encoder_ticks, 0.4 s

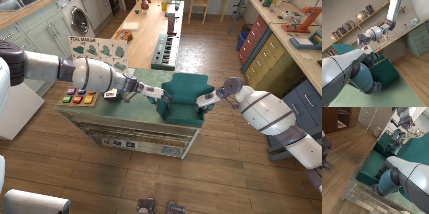R joints 47 44 -45 98 80 -73 -56, 600 -177 832, 0 -5 -100, 0 100 -5, 0, tips 21 46 152, 25 69 153, 9 56 79. L joints 96 44 -122 94 2 34 60, 593 53 871, -2 -48 -87, 0 87 -48, 38, tips 21 -29 153, 29 -88 155, 6 -88 155. Torso joints 537. Base. Head 8 55. Camera 140 12 1503, 57 8 -82, 14 -99 0
2583,2545,1535,3158,2963,1218,1406,0,21,46,152,25,69,153,9,56,79,3137,2554,662,3116,2067,2429,2730,38,21,-29,153,29,-88,155,6,-88,155,537,0,0,2048,2140,2674

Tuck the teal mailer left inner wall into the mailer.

2566,2546,1548,3143,2996,1234,1373,0,26,79,138,30,43,140,9,56,79,3079,2665,728,3061,2087,2618,2672,39,21,-28,153,29,-87,154,6,-88,155,538,0,0,2048,2139,2673
